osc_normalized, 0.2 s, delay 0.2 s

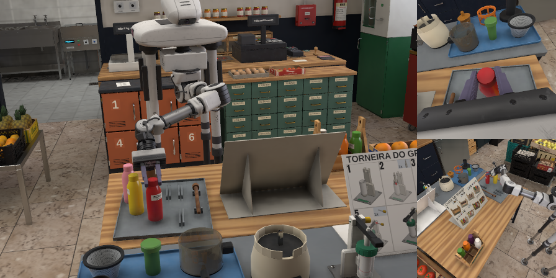R 952 -243 150, 84 1 -54, 2 -100 0, 33. Base. Camera 2371 -332 776, -93 18 -33, 21 98 -4

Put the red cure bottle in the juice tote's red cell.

[-0.043, 0.086, 0.204, 0.000, 0.000, 0.000, 0.58, 0.000, 0.000, 0.000]
